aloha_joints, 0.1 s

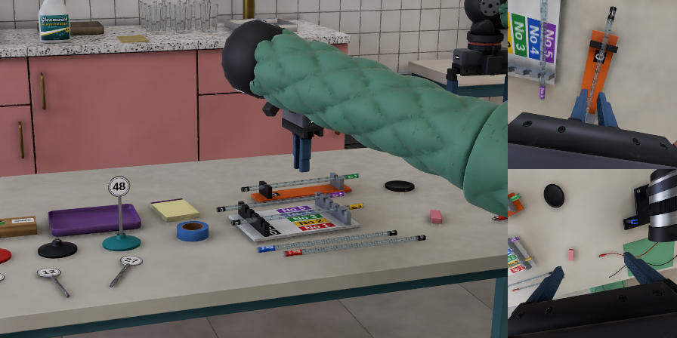R joints 98 23 -84 91 -83 98 -111, 802 25 211, 0 0 -100, 0 -100 0, 110. L joints 106 37 -117 71 108 -78 127, 968 343 70, 0 0 -100, 99 15 0, 18. Torso joints 474. Camera -703 849 574, 93 -22 -28, -23 -97 0
[1.849, 0.650, -2.048, 1.231, 1.881, -1.357, 2.217, 0.17, 1.711, 0.408, -1.472, 1.591, -1.447, 1.719, -1.943, 1.00, 0.474]

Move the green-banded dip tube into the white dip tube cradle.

[1.838, 0.649, -2.047, 1.232, 1.875, -1.349, 2.220, 0.17, 1.711, 0.408, -1.472, 1.590, -1.447, 1.719, -1.943, 1.00, 0.474]
